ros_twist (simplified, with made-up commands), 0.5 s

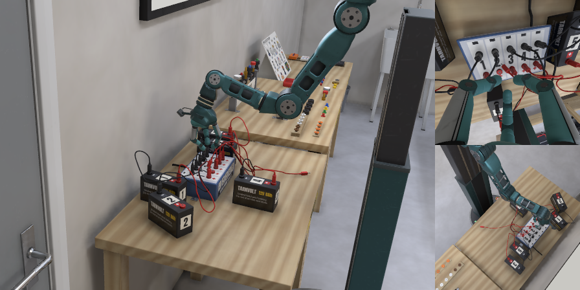R 504 33 176, -13 -21 -97, -60 -76 24, 25, tips 0 -21 153, 18 10 153, -18 10 153. Base. Camera 20 1632 888, 25 -89 -39, -95 -30 6

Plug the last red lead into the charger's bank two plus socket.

twist: {linear: {x: -0.001, y: -0.001, z: -0.038}, angular: {x: 0.00, y: 0.00, z: 0.00}}
gripper: {position: 0.025}
thumb: {thumb_x: 0.000, thumb_y: 0.000, thumb_z: 0.000}
index: {index_x: 0.000, index_y: 0.000, index_z: 0.000}
middle: {middle_x: 0.000, middle_y: 0.000, middle_z: 0.000}
cmd_vel: {linear: {x: 0.000, y: 0.000}, angular: {z: 0.000}}
